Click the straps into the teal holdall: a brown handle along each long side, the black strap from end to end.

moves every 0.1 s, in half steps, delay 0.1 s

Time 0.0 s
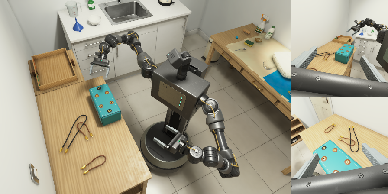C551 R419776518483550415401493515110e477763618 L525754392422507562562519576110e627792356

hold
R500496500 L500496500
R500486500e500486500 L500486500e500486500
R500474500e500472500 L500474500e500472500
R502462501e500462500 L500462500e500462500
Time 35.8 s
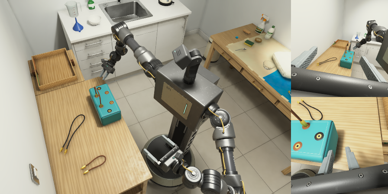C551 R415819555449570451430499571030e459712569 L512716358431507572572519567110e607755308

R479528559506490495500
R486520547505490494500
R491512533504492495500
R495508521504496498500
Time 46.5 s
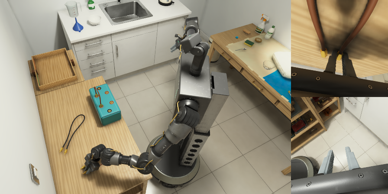C551 R572827661436577500500500600030e598728623 L409853369456584469557500418016e507800365

hold
Le493490490
L500502500e485478479
Le482472477
Le479470478
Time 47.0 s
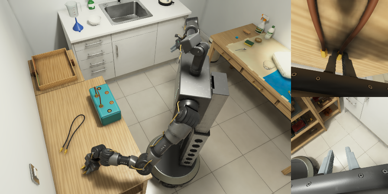C551 R572827661436577500500500600030e598728623 L409853369455584469557500418016e504796362

Le478468479
Le477466481
Le476462482
Le476462485
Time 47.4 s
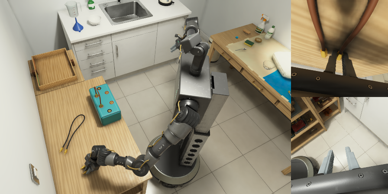C551 R572827661436577500500500600030e598728623 L409853369455584469557500418016e501791359

Le475462487
Le477462488
Le477464491
Le476462492
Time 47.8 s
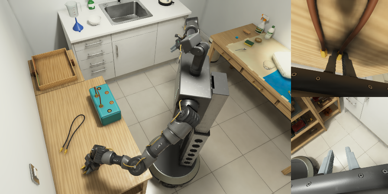C551 R572827661436577500500500600030e598728623 L409853369455584469557500418016e495782356

Le475460494
Le475460497
Le476462500
Le478466504
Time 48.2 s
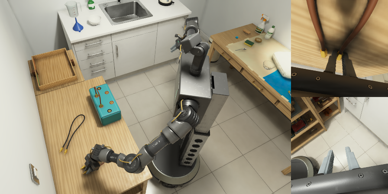C551 R572827661436577500500500600030e598728623 L409853369456584469557500418016e490774354

Le476462505
Le477464508
Le476462510
L500498500e480464508
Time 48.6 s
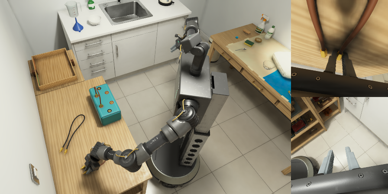C551 R572827661436577500500500600030e598728623 L409853369456584469557500418016e484764356

L500482500e488470499
L502460501e497472488
L505436506e499466482
L509418514498504499500e498458479
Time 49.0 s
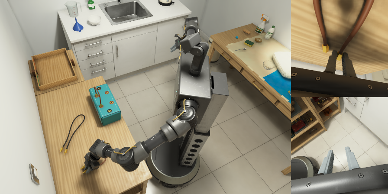C551 R572827661436577500500500600030e598728623 L410847369456584469557500418016e482759355

L514404525492520497500e497450480
L517402535485536494500
L521412540479546492500
L522424545474552491500e491448496
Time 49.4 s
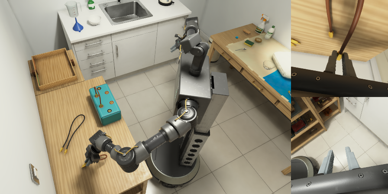C551 R572827661436577500500500600030e598728623 L413827375452583471541492409016e482749350

L522432548474556491500e490448503
L523434554471556492500e486450509
L524438559471556492500e482442524
L523442564470554493500e473420537
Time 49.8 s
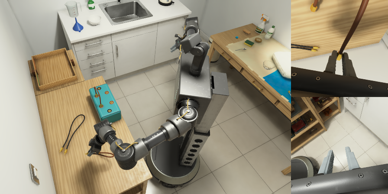C551 R572827661436577500500500600030e598728623 L418813386446581476501472404016e480738350

L522444568469554495500e475408548
L524446572469554495500e475408558
L524452572469552495500e478414568
L524456572468552497500e482424569
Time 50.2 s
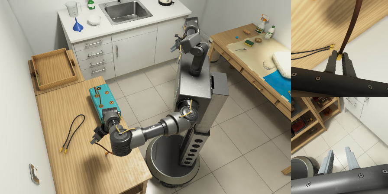C551 R572827661436577500500500600030e598728623 L423801401440578481463452420016e475720360

L525458575467552498500e484430580
L522462575467550498500e487442582
L521464580464550499500e489454586
L520466581464550499500e496446594
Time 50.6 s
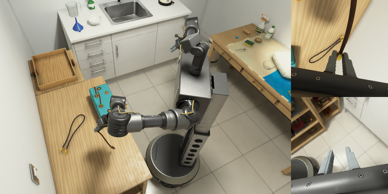C551 R572827661436577500500500600030e598728623 L429791419434574487435435459016e471703381

L520468579464550501500e502448593
L520470579463548503500e504462587
L517474579463548503500e508470587
L514476579462548502500e518460597
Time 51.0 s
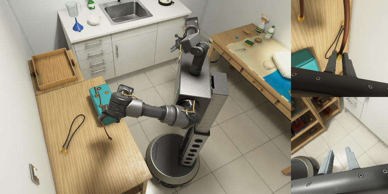C551 R572827661436577500500500600030e598728623 L432786434430571491429429498016e471696396

L515478578460546503500e521464594
L515480578461546506500e519478583
L514482577461546506500e519488573
L510484574460544508500e520492571
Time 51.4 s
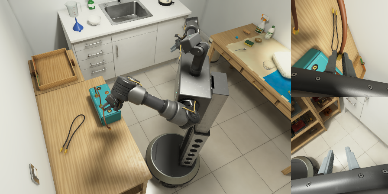C551 R572827661436577500500500600030e598728623 L436781454425566497441435548016e476688419

L510488571460544508500e519496569
L508490570458544507500e521496562
L507490569457542508500
L508492567457542511500
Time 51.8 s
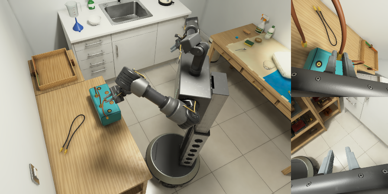C551 R572827661436577500500500600030e598728623 L437779467422562502462450578016e480687430

L506494566457542511500
L504496562456540513500e516514546
L504498560453540513500
L501500563456538513500
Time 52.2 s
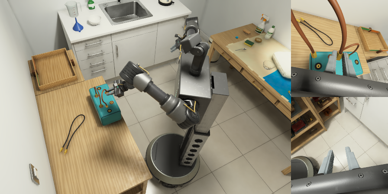C551 R572827661436577500500500600030e598728623 L439778483417556507497483598016e485690445

L501504577469528509500
L497512592481518506500e509546549
L490524606490508503500e492580541
L479540611e481618536
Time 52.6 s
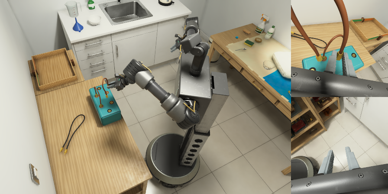C551 R572827661436577500500500600030e598728623 L438779500416553510512500599016e488695453

L469564594502502501500e475644521
L462584569e475654507
L464590533e484628495
L475586507e491598486
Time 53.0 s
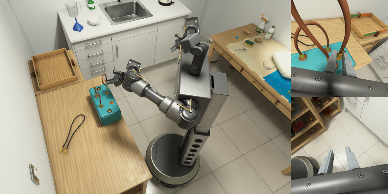C551 R572827662436577500500500600030e599727623 L431797519416553510512501599016e484729458

L488574496502500501500e493578483
L495558494e495558484
L498550496e498550486
L498536499e499540487
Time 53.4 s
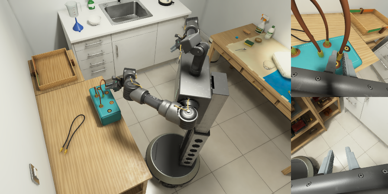C551 R572827661436577500500500600030e598728623 L429810518416553510512500599016e483743455

L500524500e500530490
L501514498e500518493
L500506497e500506497
Le500504497
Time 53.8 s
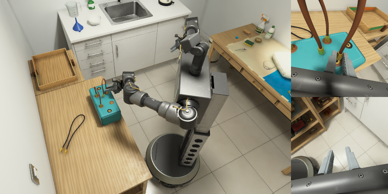C551 R572827661436577500500500600030e598728623 L429814518416553510512500599016e483747454

hold
L501500498
hold
L501500498
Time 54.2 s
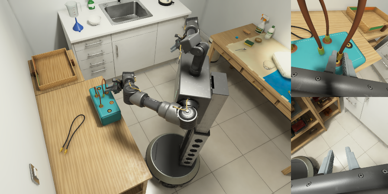C551 R572827661436577500500500600030e598728623 L429814518416553510512500599016e482748453

L501506498
L501514498
L500514500e502518494
L500512500e499518492
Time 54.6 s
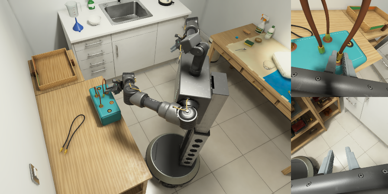C551 R572827661436577500500500600030e598728623 L429816518416553510512500599016e483750453

L498514499501500498500e500516493
L501516498500500497500e502518494
L500520500e502518494
L500526500499500494500e502516497
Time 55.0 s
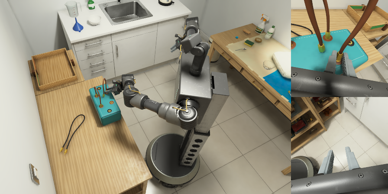C551 R572826661436577500500500600030e598728623 L429818518416553510512500599016e483752452

L500528500499502492500e500516493
L500532500e502518494
L500534500e502518494
L498536499498500489500e504520495
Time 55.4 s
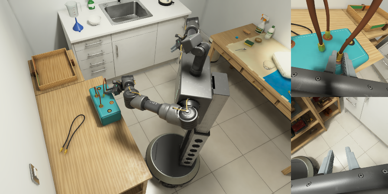C551 R572826661435576500500500600030e598728623 L429819518415552510512500599016e483754451

L497536500
L500528500
L500518500499502494500
L500510500500502497500
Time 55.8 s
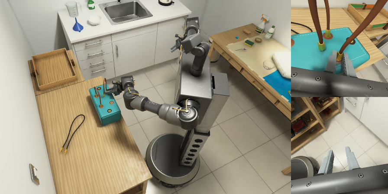C551 R572827661436576500500500600030e598728623 L429820518416553510512500599016e483756450

L501502498500502500500
L501496498500500503500
hold
L501494498
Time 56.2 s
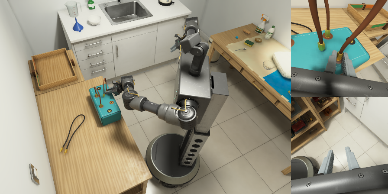C551 R572827661436577500500500600030e599728623 L429820518416553510512500599016e482756450

hold
hold
L501498498500500500500
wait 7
L501500498500500500515
